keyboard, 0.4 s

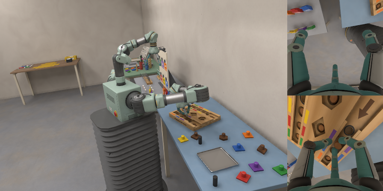R 246 755 1435, 31 94 17, -82 35 -46, 22, tips 0 -17 145, 18 8 146, -18 9 146. L 56 433 1855, 0 100 0, 49 0 -87, 142, tips 0 82 147, 71 -41 147, -71 -41 147. Base. Camera 1648, -4 37 93, 99 11 0

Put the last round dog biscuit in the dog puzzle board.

R> s2 x15
